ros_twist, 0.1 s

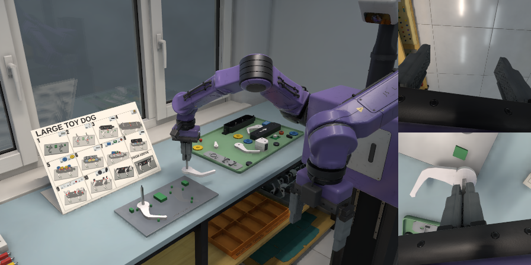R 355 -508 832, -1 0 -100, 64 -77 0, 6. L 492 151 987, 0 0 -100, 0 100 0, 94. Base. Camera 1026 476 1461, -54 -73 -41, -80 60 -1

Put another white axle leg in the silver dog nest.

right_twist: {linear: {x: 0.177, y: 0.085, z: -0.002}, angular: {x: 0.04, y: -0.06, z: -1.23}}
right_gripper: {position: 0.000}
left_twist: {linear: {x: 0.000, y: 0.000, z: 0.000}, angular: {x: 0.00, y: 0.00, z: 0.00}}
left_gripper: {position: 0.094}
cmd_vel: {linear: {x: 0.000, y: 0.000}, angular: {z: 0.00}}
